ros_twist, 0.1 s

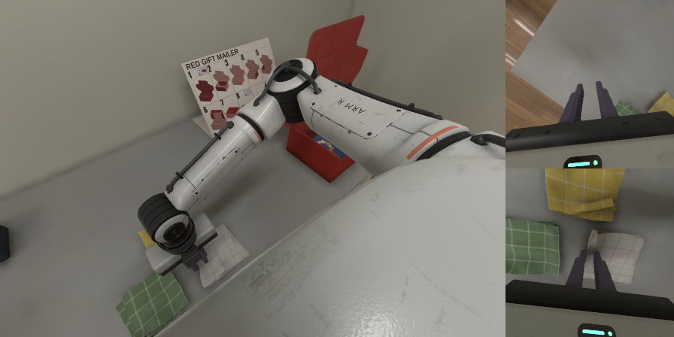R 338 -21 21, 0 -1 -100, 6 -100 1, 19. L 347 341 143, 9 0 -100, 80 -60 7, 28. Base. Head -36 50. Camera 132 -45 579, 52 -38 -77, -59 -81 0

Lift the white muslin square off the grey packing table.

right_twist: {linear: {x: 0.001, y: -0.005, z: 0.012}, angular: {x: 0.06, y: 0.01, z: 0.00}}
right_gripper: {position: 0.033}
left_twist: {linear: {x: 0.000, y: 0.000, z: 0.000}, angular: {x: 0.00, y: 0.00, z: 0.00}}
left_gripper: {position: 0.028}
cmd_vel: {linear: {x: 0.000, y: 0.000}, angular: {z: 0.00}}
head: {pan: 0.00, tilt: 0.00}
